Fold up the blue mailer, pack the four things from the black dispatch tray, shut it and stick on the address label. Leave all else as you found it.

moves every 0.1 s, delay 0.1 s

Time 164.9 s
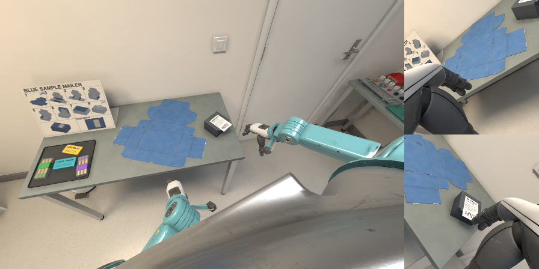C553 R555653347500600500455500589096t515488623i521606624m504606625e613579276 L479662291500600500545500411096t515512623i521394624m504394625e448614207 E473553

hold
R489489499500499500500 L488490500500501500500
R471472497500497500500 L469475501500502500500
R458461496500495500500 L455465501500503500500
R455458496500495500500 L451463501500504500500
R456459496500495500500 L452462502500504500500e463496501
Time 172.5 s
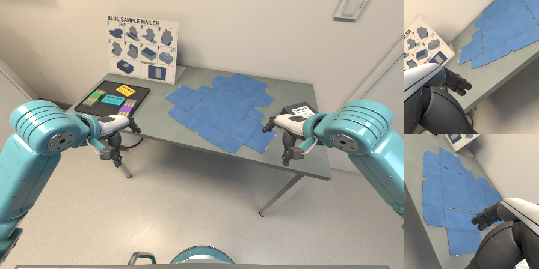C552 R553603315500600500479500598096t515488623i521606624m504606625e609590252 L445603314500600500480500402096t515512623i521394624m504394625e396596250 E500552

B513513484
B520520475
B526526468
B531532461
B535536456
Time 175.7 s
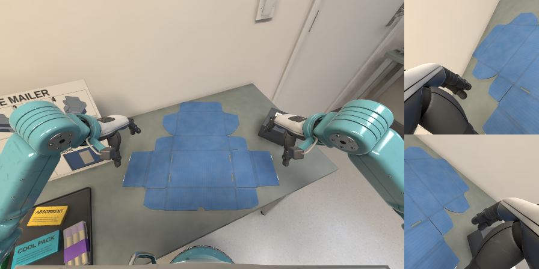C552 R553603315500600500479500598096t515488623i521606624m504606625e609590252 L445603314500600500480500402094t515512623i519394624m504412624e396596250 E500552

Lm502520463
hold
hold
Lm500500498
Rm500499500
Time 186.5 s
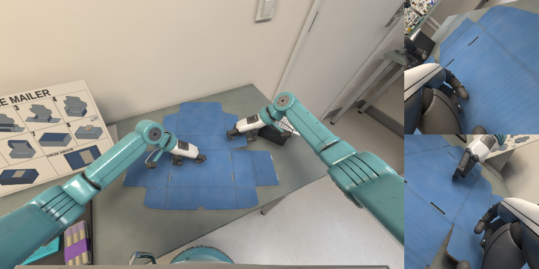C552 R538641347491600501401491505030t516516607i516578608m506544574e583585282 L487647323500600501401500490030t516484607i516423607m506456574e419599268 E500552

R493492502
R491490502
R487488502t499502499 Li499495502
R483486501
R478487501t499502499
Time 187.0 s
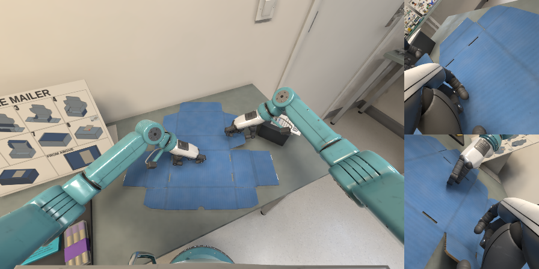C552 R535635347491600501401491505029t516516607i516578608m506544574e583585282 L487647323500600501401500490030t516484607i516423607m506456574e419599268 E500552

R476490502t499501499 Lt497500500
R475495502
R474499502
R474503501t499499500
R476507502
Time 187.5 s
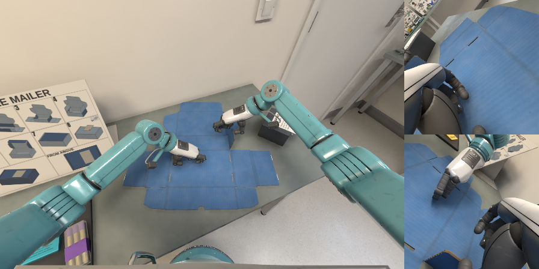C552 R523629346491600501401491505027t515518606i516578608m506544574e579584284 L487647323500600502401500490029t516484607i516422607m506456574e419599268 E500552

R477512502t500498500 Lt497501501
R479516502t500497501
R483520502
R485521501t500497501
R487520501t500498500
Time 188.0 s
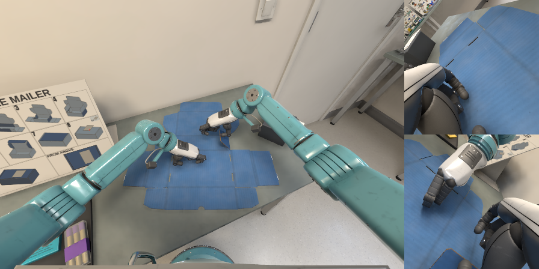C552 R510636346491600500401491505030t515516607i516578608m506544574e568585285 L487647323500600501401500490030t516484607i516422607m506456574e419599268 E500552

R490519502
R494517502
R496515501 Lt496502501
R498510501t501500500 Li499496503
hold
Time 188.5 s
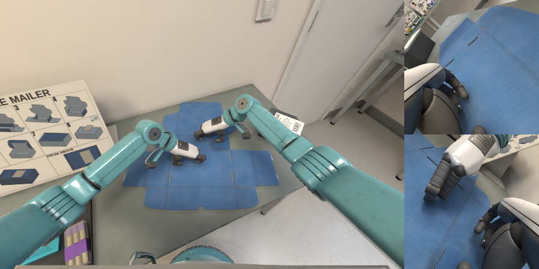C552 R506643346491600501401491504031t515515607i516578608m506544574e564586285 L487647323500600501401500490030t516484607i516422607m506456574e419599268 E500552

Rt501501499
hold
R502498502
R507478502 Li499495503
R515457500 Li499494502
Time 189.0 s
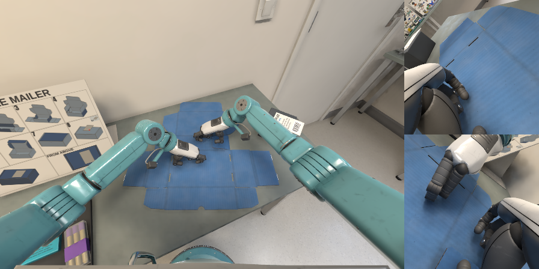C552 R506644346491600501401491504029t516516607i516578608m506544574e564586285 L487647323500600501401500490030t516484607i516423608m506456574e419599268 E500552

R528456493
R541468485e547500488
R549483479
R553494475 Lt497501501
R553504473
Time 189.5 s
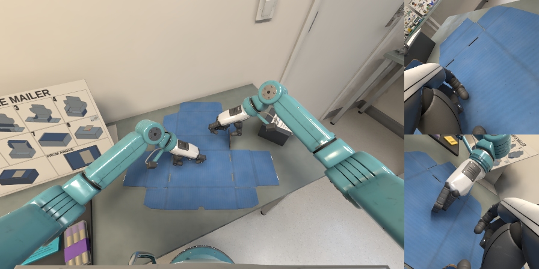C552 R525625339491600502401491505029t516516607i516578608m506544574e589587277 L487647323500600501401500490030t516484607i516422608m506456574e419599268 E500552

R553509472
R552512471
R550516472 Lt497501501
R545526478
R539536485
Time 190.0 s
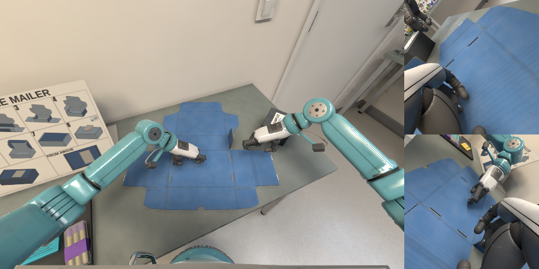C552 R553630323490600501401490505029t516516607i516578608m506544574e608587258 L487647323500600501401500490030t516484607i516422608m506456574e419599268 E500552

R527538493
R516534499
R506525501
R500515501
R496507502
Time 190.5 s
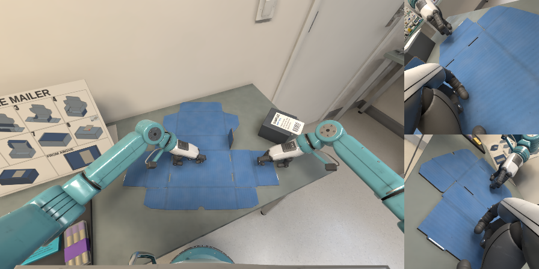C552 R563646319490600501401490504029t516516607i516578608m506544574e608590255 L487647323500600501401500490030t516484607i516422607m506456574e419599268 E500552

R494503502
R493501502
R493501502
R496500502
R497498501t499501500
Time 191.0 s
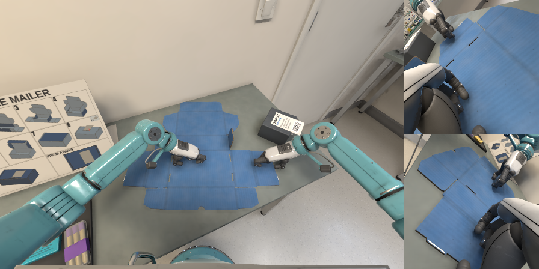C552 R561647320491600501401491504030t517515607i516578608m506544574e607591255 L487647323500600501401500490030t516484607i516422607m506456574e419599268 E500552

R497497501
R497496502
R497494502
R497492502t499502499
R496490501
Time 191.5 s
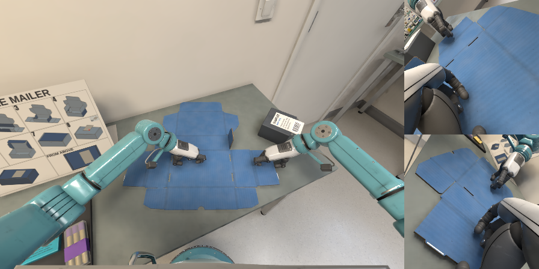C552 R560645320491600501401491505031t516514608i516578608m506544574e607590255 L487647323500600501401500490030t516484607i516422607m506456574e419599268 E500552

R494488502t499503498
R491485502
R488483502t499504498
R483483501
R480484501t499504498
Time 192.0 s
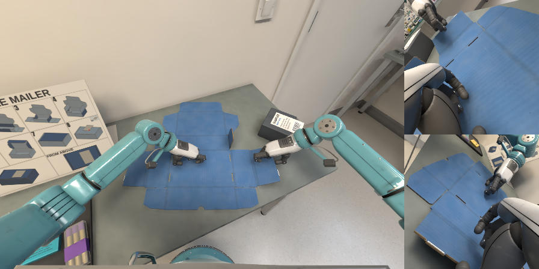C552 R558637320491600501400491505031t516515607i516578608m506544574e609588256 L487647323500600501401500490030t516484607i516422607m506456574e419599268 E500552

R479488501
R480493501
R486499501
Rt499501499
hold
